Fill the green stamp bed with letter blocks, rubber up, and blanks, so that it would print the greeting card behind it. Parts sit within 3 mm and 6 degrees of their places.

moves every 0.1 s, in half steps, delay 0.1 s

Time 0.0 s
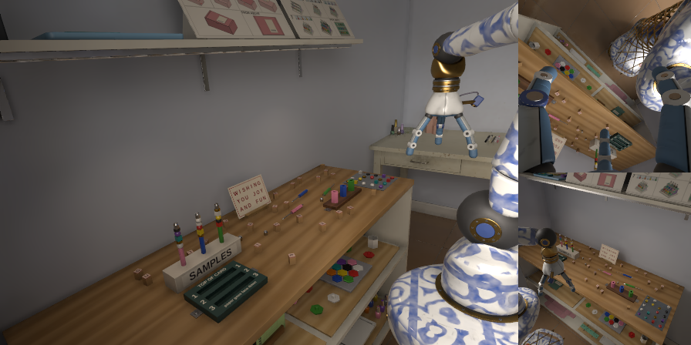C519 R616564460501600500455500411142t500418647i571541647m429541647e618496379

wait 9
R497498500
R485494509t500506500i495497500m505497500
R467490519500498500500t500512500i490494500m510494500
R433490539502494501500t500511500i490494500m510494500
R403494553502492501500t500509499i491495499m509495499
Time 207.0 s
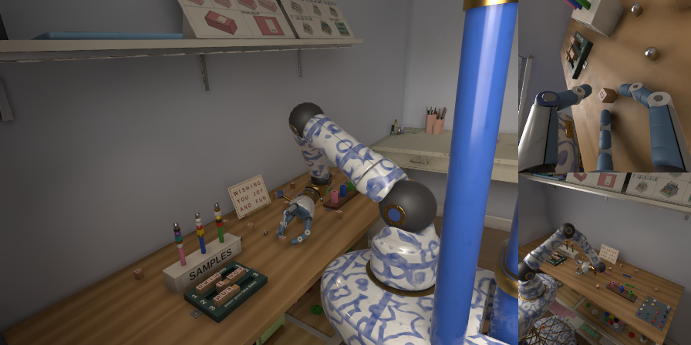C519 R510630479440547435532588534047t500470646i528517647m473517647e528539469

R521484522
R515488517m501499500
R510492510
hold
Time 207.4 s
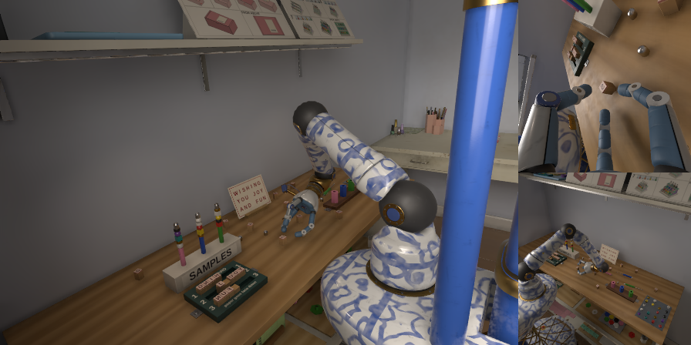C519 R514627482440547435532588534045t500470646i526515647m474515647e531538470

R502498501
hold
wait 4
R500492500t500504500i496497500m504497500
R500480500500498500500i495497500
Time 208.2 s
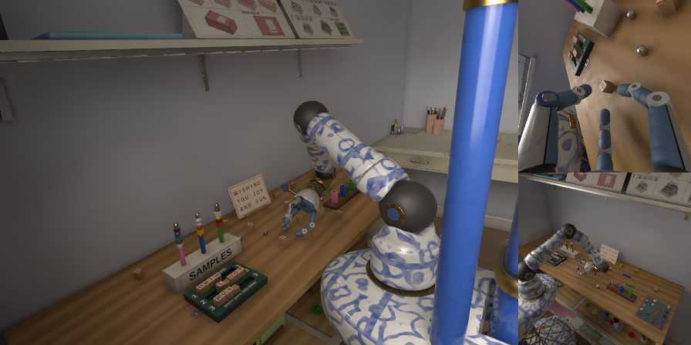C519 R514627483440547435532588534043t500471646i526515647m475515647e531538470

R497466500505486497500t500504500m504497500
R493456499508470493500t500500501i499499499m501499499e496470476
R487454494516444490500t500503499i495497498m505497498e486470466
R480460487526420487500t500502500i498499500m502499500
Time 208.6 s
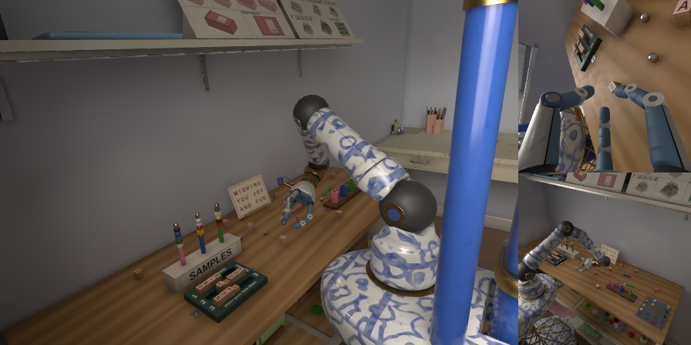C519 R513619482457554427527584546034t500474647i521512646m479512646e530532465

R472468477533406491500t500502499i498499499m502499499
R469476472535404495500t500505498i495497498m505497498
R467482468536404500500t500501500i499500500m501500500
R466486465535404505500t500503499i496498499m504498499
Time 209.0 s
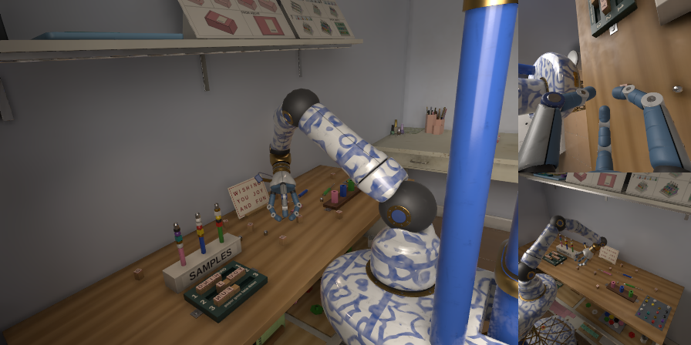C519 R509614477509573432489568572025t500478645i517510645m483510645e520527451

R466488462532402511500t500504499i494497498m506497498
R469490462530402517500t500498501i503502501m497502501
R469490462525404523500t500497502m495503502e513444408
R472492462520404526500
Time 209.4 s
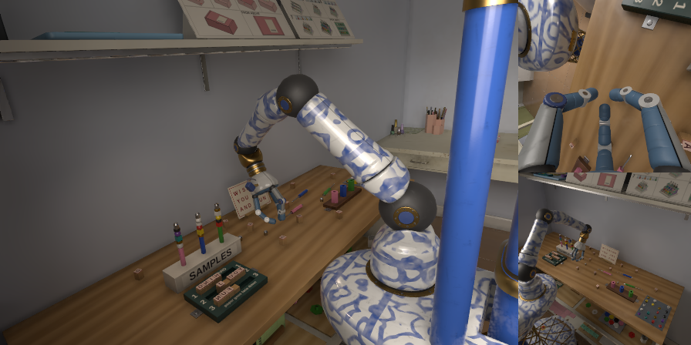C519 R502612471536587468434548557026t500478646i518510645m482510645e519516432

R472494462514404524500
R472496465509404520500
R472496465504406514500
R472496465501406508500
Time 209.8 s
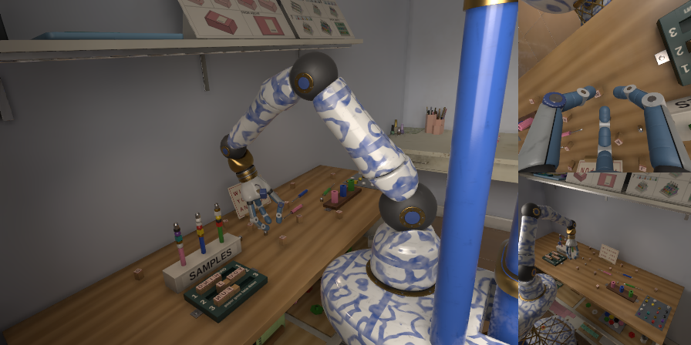C519 R496612464534594499406534502031t500476647i520512646m480512646e527507421

R472496465499404504500
R472498465499404502500
R467498458500408500500
R460500450500418500500
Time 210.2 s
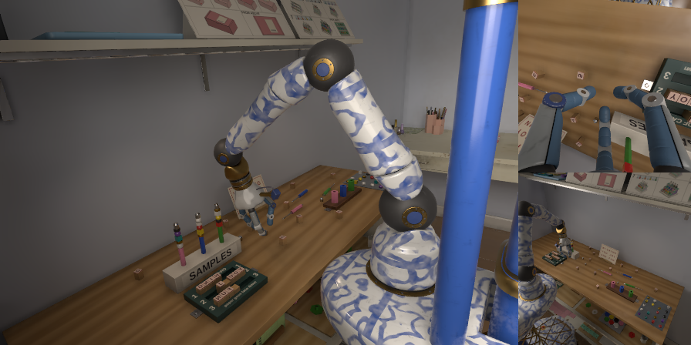C519 R490611457525595520426532441031t500476647i520512646m480512646e533503415

R448502437500442500500
R438506430500468500500
R445508440500486500500
R466510460
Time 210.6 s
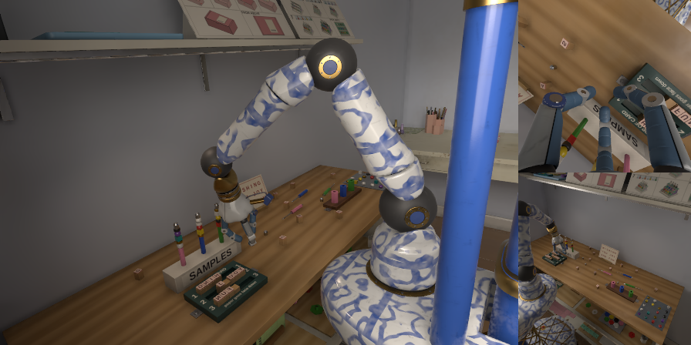C519 R478612444519595526447532422031t500476647i520512646m480512646e530504411

R485506480e487506487
hold
hold
R500500503
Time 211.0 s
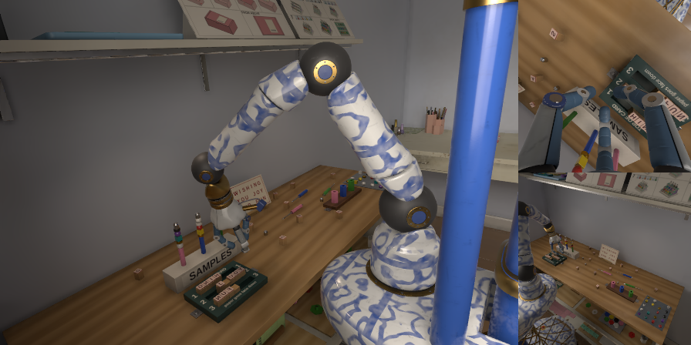C519 R476613442518595526447532422031t500476647i520512646m480512646e528505409

hold
B500495500
B500485500
B500474500
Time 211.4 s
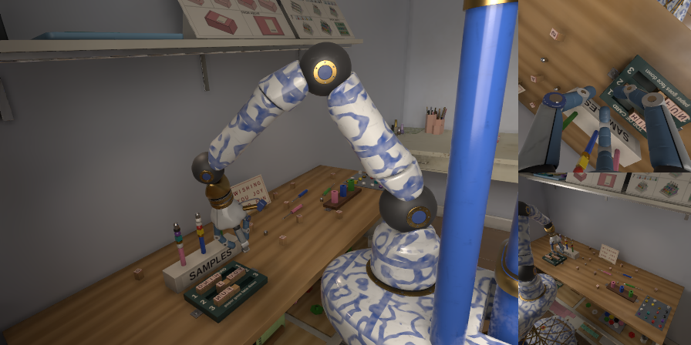C519 R477613444518595526447532422031t500476647i520512646m480512646e530505411

B500464500
B500456500
B500449500
B499444500
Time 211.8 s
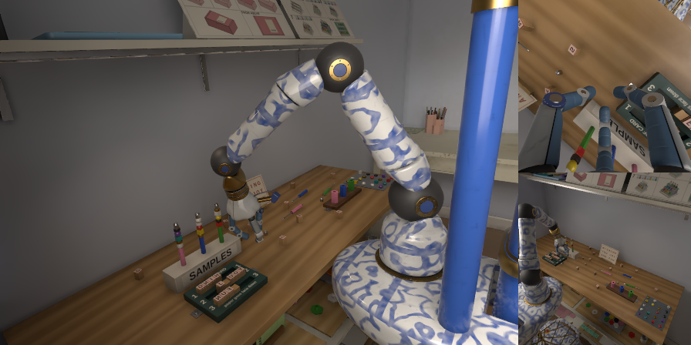C519 R489613457518595526447532422031t500476647i520512646m480512646e541505424

B499440500
B500439501
B500440501
B500443500
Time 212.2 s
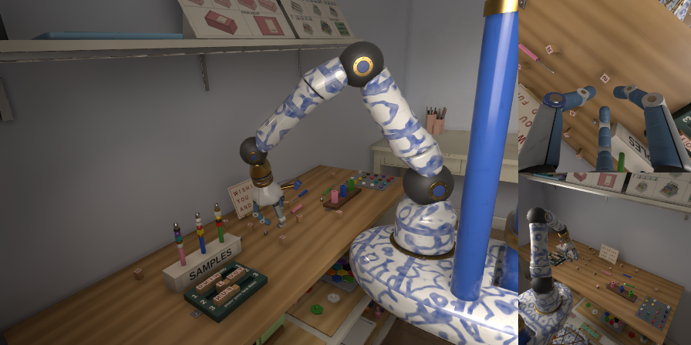C519 R505613476518595526447532422031t500476647i520512646m480512646e558505443

B499447500
B500454500
B500463500
B500472500
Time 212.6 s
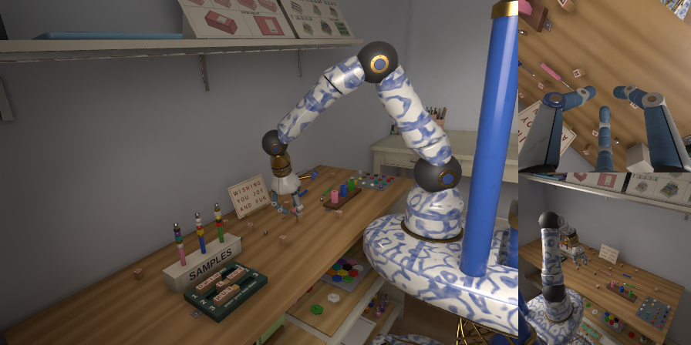C519 R519613491518595526447532422031t500476647i520512646m480512646e571505458

B499482500
hold
hold
hold
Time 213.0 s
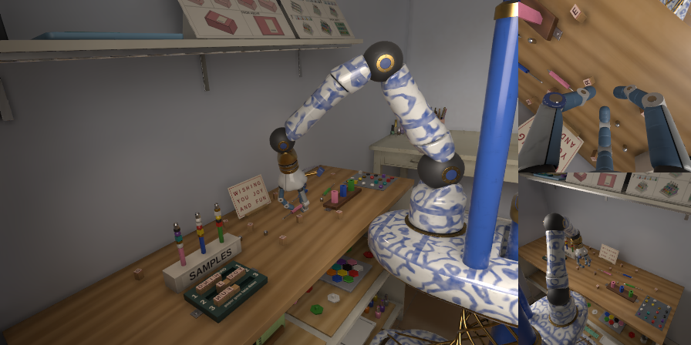C519 R522613494518595526447532422031t500476647i520512646m480512646e574505461

hold
hold
hold
R497498495499488502500
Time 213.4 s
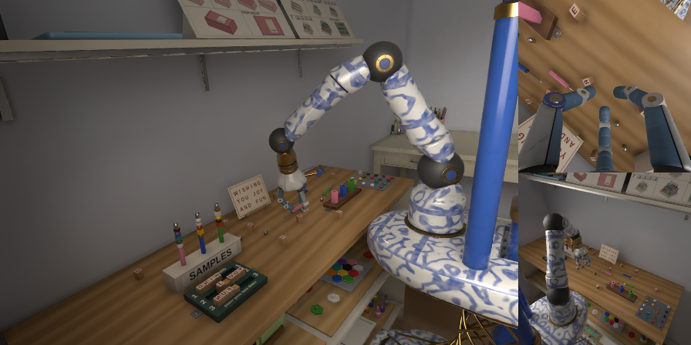C519 R521613494518595526447532422031t500476647i520512646m480512646e574505461

R490496487495474503500
R482496475489450504500
R472498465485430506500
R467500458482418506500
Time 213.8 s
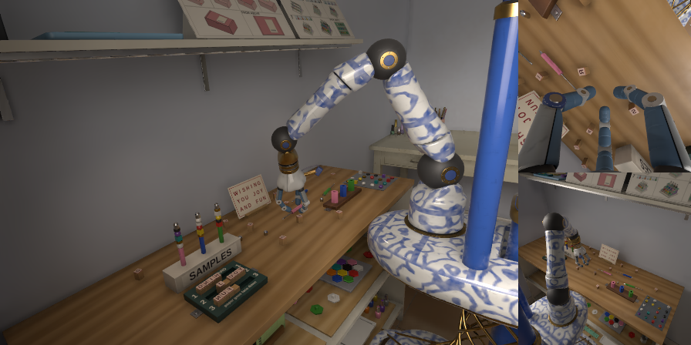C519 R517613489507597524475525407031t500476647i520512646m480512646e578503462

R465504457480416502500
R465510457480416499500
R466516460480416496500
R469524465482416493500
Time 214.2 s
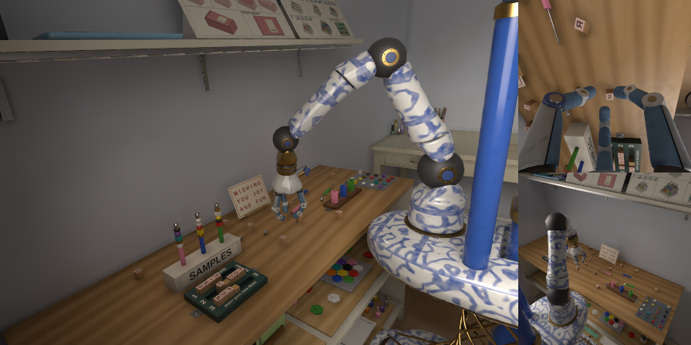C519 R510615479497599511533511406031t500476647i520512646m480512646e577504466

R474530471483420492500
R484530482488438493500
R493522492493460497500
R498510499496482499500
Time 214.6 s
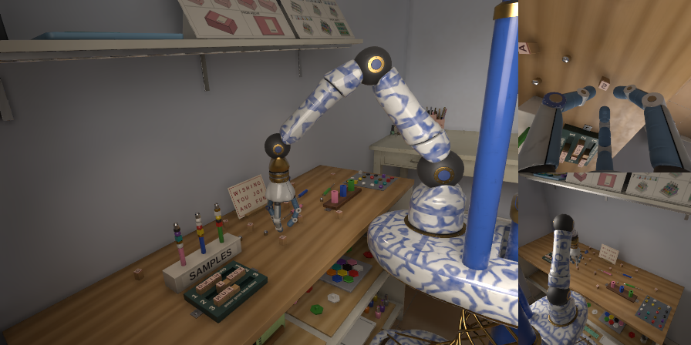C519 R506620475500600501571501430031t500476647i520512646m480512646e571508472

hold
R500500500500500500500
hold
R500500500
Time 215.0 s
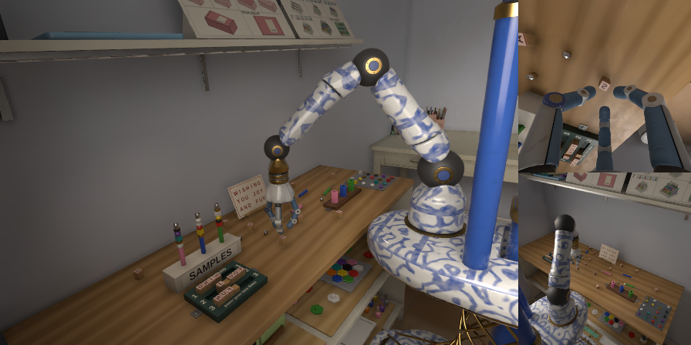C519 R506621475500600500573500432031t500476647i520512646m480512646e571509472

hold
hold
R500506503
R499516504
R497526507
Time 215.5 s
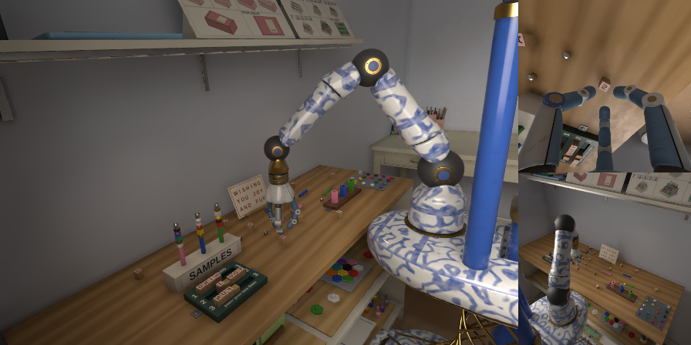C519 R506622475500600500573500432031t500476647i520512646m480512646e570509473

R495530509
R498528506498502499500
R500526503
R502520501500500500500
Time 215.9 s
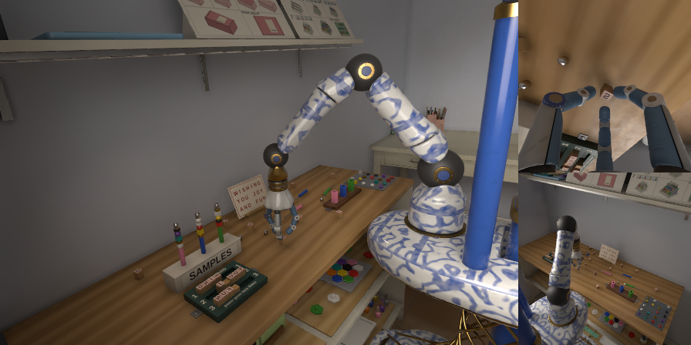C519 R505628477501600499572499431031t500476647i520512646m480512646e566512475

R500514500e493504492
hold
hold
hold
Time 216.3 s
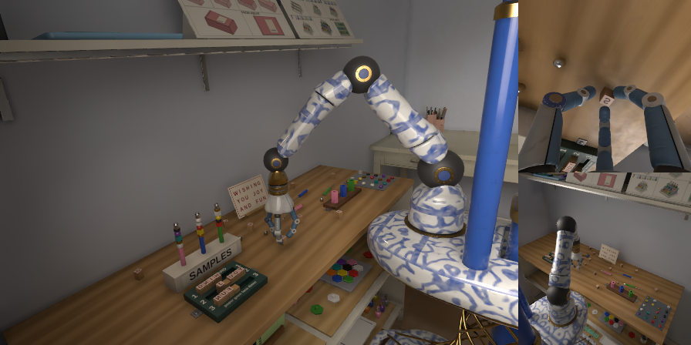C519 R505630477500600500573500431031t500476647i520512646m480512646e565513474

Rt500506500i496498501m504497501
Rt500512500i492495501m509495501
Rt500512500i490494500m510494500
Rt500503499i496497498m505497498
Rt500503497i493496495m508496495
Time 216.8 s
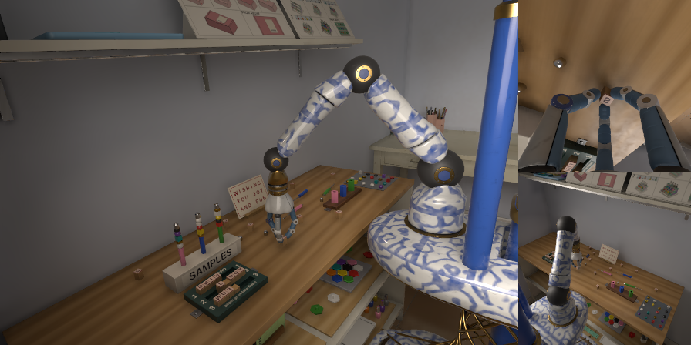C519 R505630477500600500573500431016t500487647i515508648m485508648e565513474

Rt500506495i489495493m511495492
Rm511495494
Rm510496495
Rt500505498
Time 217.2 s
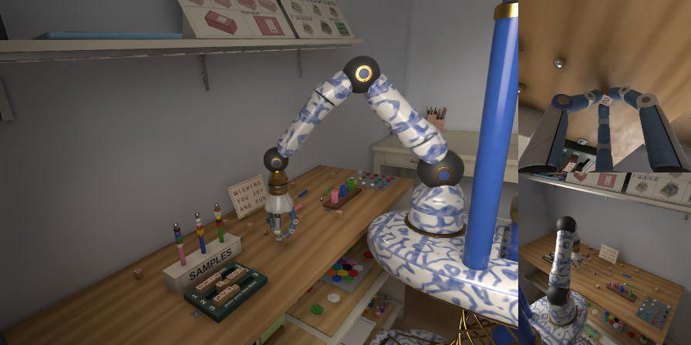C519 R505630477500600500573500431014t500488645i515507646m486507646e565513474

hold
hold
R500492500
R498480499500502500500
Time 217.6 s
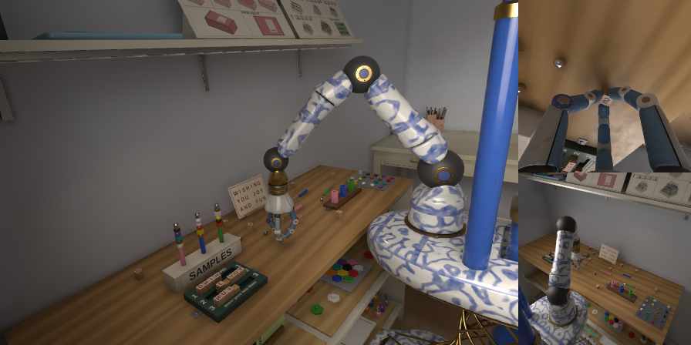C519 R505630477500600500573500431014t500488645i515507646m486507646e566512474

R489460488500516500500
R474448474500534500500
R449450449498560499500
R425462424497582497500
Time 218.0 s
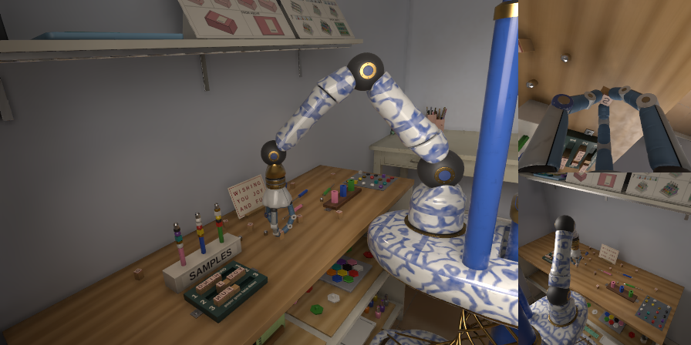C519 R501622473500600500560500420014t500488645i515507646m486507646e566511469

R412476409498594496500
R407488405500598497500
R407496405498600499500
R407502405497598500500
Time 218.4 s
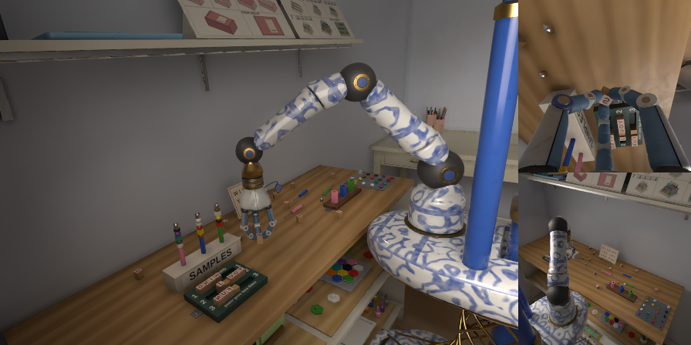C519 R483617455502600499497499400014t500488645i515507646m486507646e554521457

R415508411497592503500
R426516423499580502500
R451518450499554502500
R475518477499528502500
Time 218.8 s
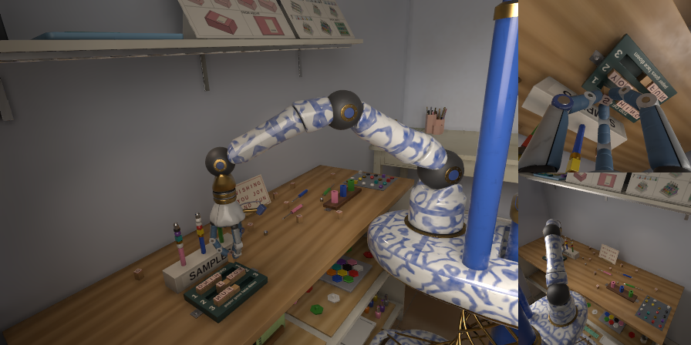C519 R466619437501600497440498420014t500488645i515507646m486507646e544537447

R491510495
hold
R499500502499500502500
Ri489497495m510497496
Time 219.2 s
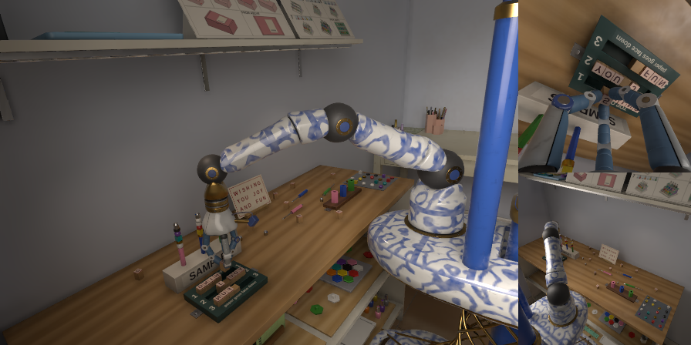C519 R464621436500600497434497425014t500488645i515507646m486507646e543538447

hold
hold
hold
R500500500
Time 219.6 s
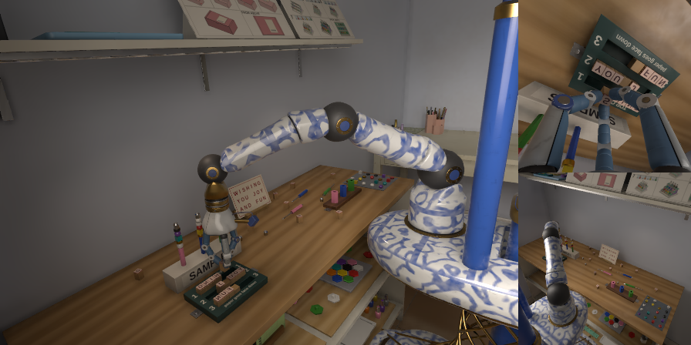C519 R464621436499600496434497425014t500488645i515508646m485507646e543538447

R500504500
R499506502
R497508503500502500500
R497510503
R499510502502502501500t500504498m511497495
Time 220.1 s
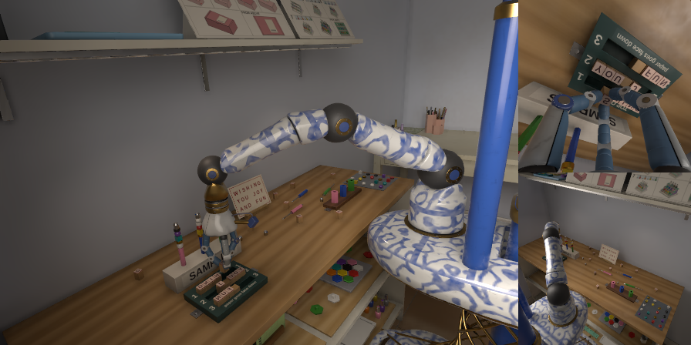C519 R464623436499600496433497426014t500488645i515508646m485507646e543539447

R497508500502502501500
R496508499
R494508498500502500500
R494506495
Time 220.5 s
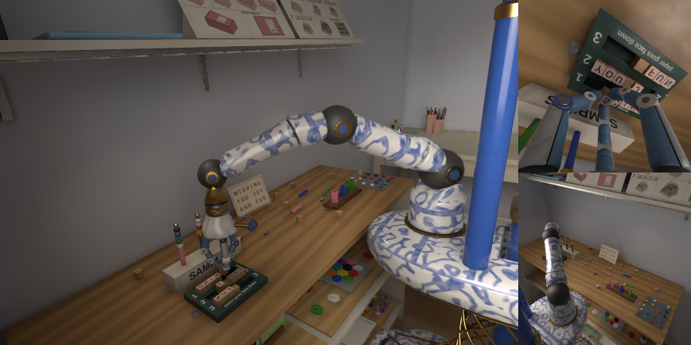C519 R463625436499600497433497426014t500488645i515508646m485507646e542540446

R497506495
R498508496
R498508499i489496495
R498510499
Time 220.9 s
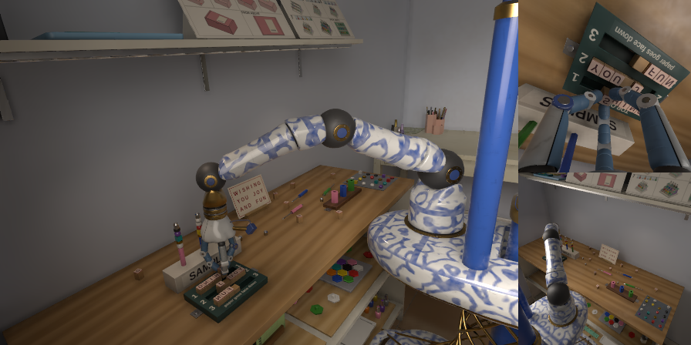C519 R462626435499600497432497427014t500488645i515508646m485507646e541542446

R500510500m512497495
R500508500
R500504500
R500502500
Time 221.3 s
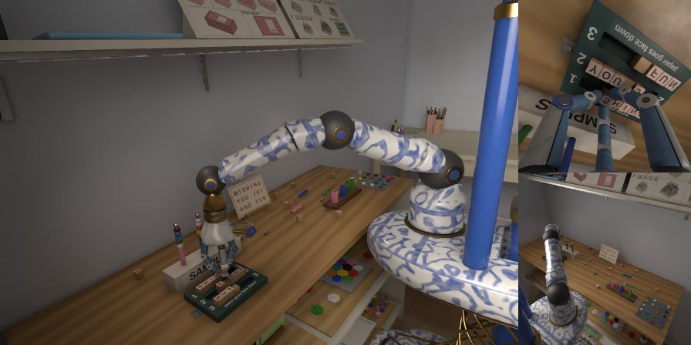C519 R462628435499600497432497427014t500488645i515508646m486508646e541543446

hold
R500500500
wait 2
Rt500502499i494498498m506498498
Rt500501500i499500500m501500500
Rt500499500i501500500m499500500
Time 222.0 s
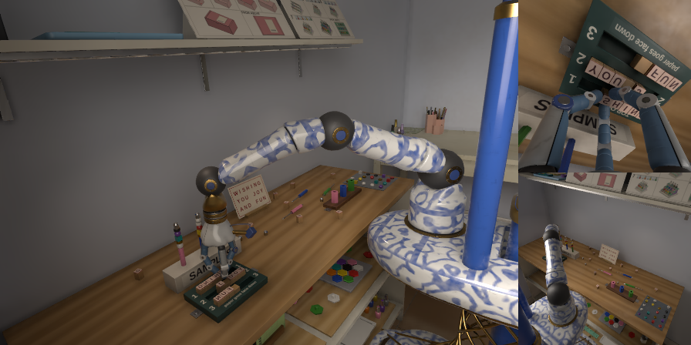C519 R462628435499600497432497427015t500488645i515508646m485508647e541543446

Rt500498500i501501500m499501500
Rt500497500i502501500m499501500
Rt500497500i503502500m498502500
Rt500493500i506504500m496504499
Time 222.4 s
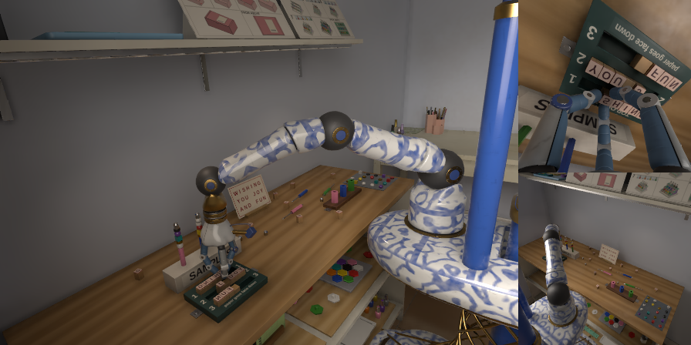C519 R462628435499600497432497427019t500485645i516508646m483508647e541543446

Rt500493501i507505501
Rt500494501i508505501
Ri508504501m499501500
R501496498i508503502
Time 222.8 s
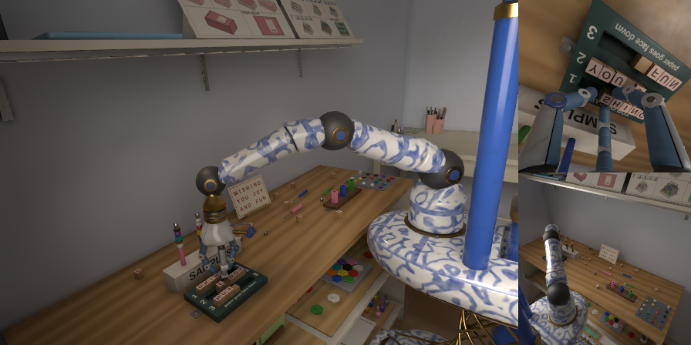C519 R462628435499600497432497427030t500478646i519513645m480512646e541543446

R503488500
R509472508i506501502
R521456522t500499500i504499501e522456502
R539452547i501498500
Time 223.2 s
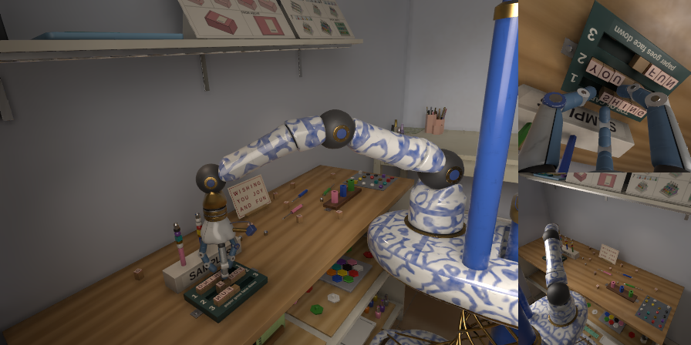C519 R463625436499600497432497427035t500477646i526516647m480512646e543538446

R559462576i499496499
R574476603i497493499
R580492618503502497500i496485499
R574498619504512498500i496491500
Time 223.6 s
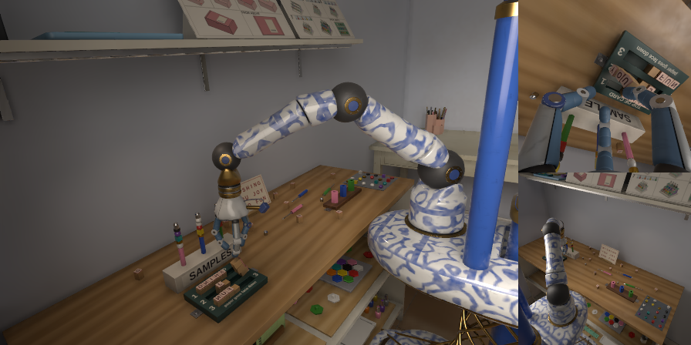C519 R476617452498600496432496427036t500476646i525516647m480512646e554522455

R571492619504528498500i496497500
R567494621501544498500
R561498621500556497500
R557498623503564497500
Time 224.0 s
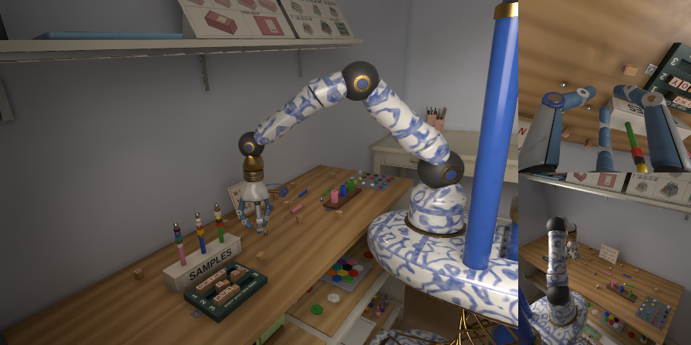C519 R490616477498600497417497445032t500476646i521511647m480512646e562513463

R555498624503566497500e516490525
R552500624501564498500e509498528
R548502626501562498500e502504532
R545504629501564498500
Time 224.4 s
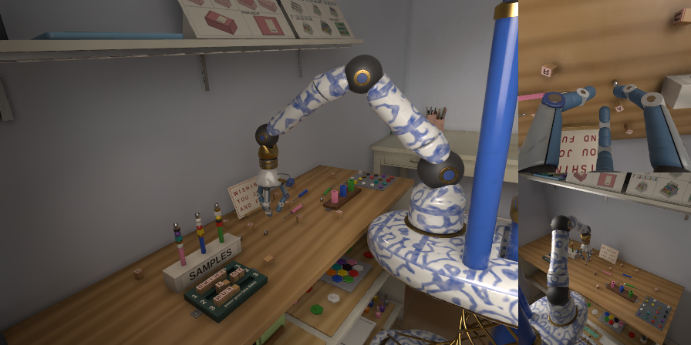C519 R502616502498600499401498488031t500476646i521511647m480512646e565512470

R541506631501564498500
R538510628500564497500
R532514626500562497500
R526518605501552498500
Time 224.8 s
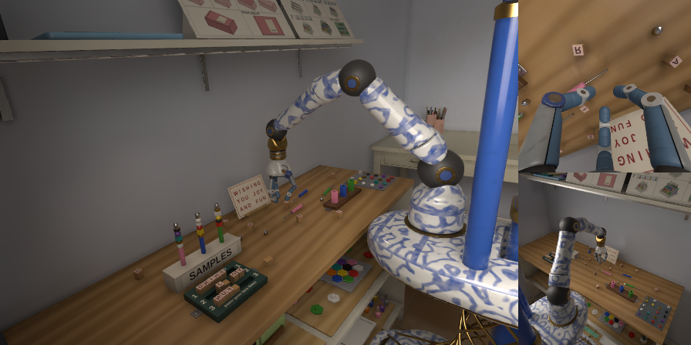C519 R511618529500600499406500534031t500476646i521511647m480512646e562518480

R518518573503536500500
R509512540503520500500
hold
R500500503500502500500
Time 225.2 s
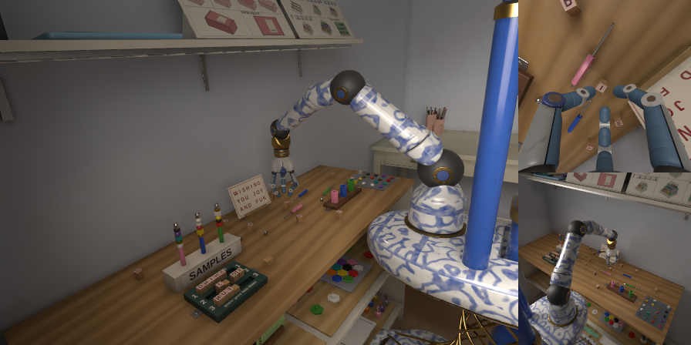C519 R514621543500600500416500555031t500476646i521511647m480512646e560522486

hold
hold
hold
R503506497
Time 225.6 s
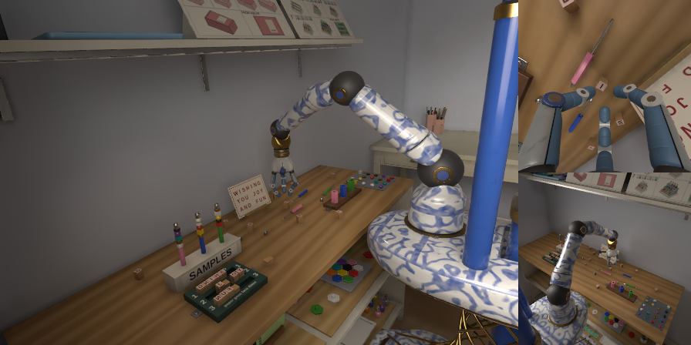C519 R514621543500600500417501555031t500476646i521511647m480512646e560522486

R507514495502502501500
R509524492502504501500
R512530492502504501500
R508530493500504500500
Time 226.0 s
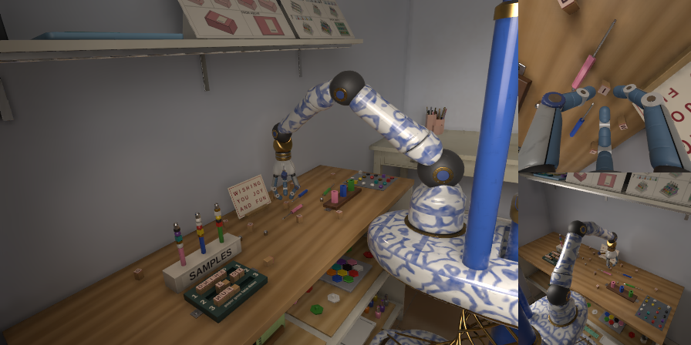C519 R516625541500600501418499557031t500476646i521511647m480512646e560522485

R504526498
R502522501
R502516501
hold
